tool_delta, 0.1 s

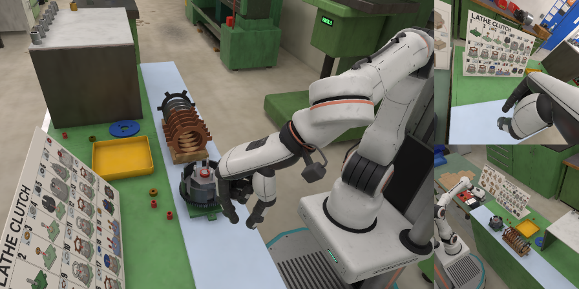R 69 470 402, 4 99 -10, -92 8 39, 3, tips 22 49 177, 22 84 178, 9 62 105, -14 57 93, -30 55 84. Base. Camera 1498, 2 59 81, 100 -4 0

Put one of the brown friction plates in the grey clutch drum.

R448536490500504510499t500500499i500500500m500500500r500500500l500500500 B500500500
